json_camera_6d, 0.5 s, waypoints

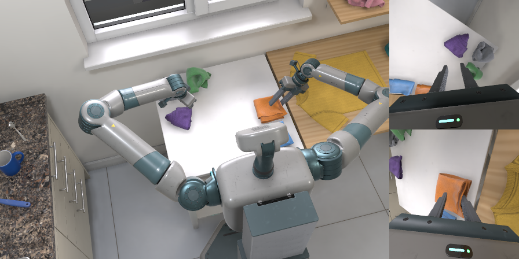R 386 -124 2059, -45 55 70, 87 9 48, 45. L -36 -118 1905, 15 20 97, -76 -61 24, 40. Base. Camera 2536, -8 -52 -85
{"right": {"position": [0.386, -0.124, 2.059], "rotation": [-0.200, -0.827, 0.525, 0.871, 0.095, 0.482], "gripper": 0.045}, "left": {"position": [-0.036, -0.118, 1.905], "rotation": [-0.637, 0.769, -0.058, -0.756, -0.609, 0.241], "gripper": 0.040}, "base": [0.000, 0.000, 0.000]}

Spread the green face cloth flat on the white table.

{"right": {"position": [0.391, -0.128, 2.054], "rotation": [-0.201, -0.827, 0.525, 0.871, 0.094, 0.481], "gripper": 0.045}, "left": {"position": [-0.036, -0.118, 1.905], "rotation": [-0.636, 0.769, -0.057, -0.756, -0.608, 0.241], "gripper": 0.040}, "base": [0.000, 0.000, 0.000]}
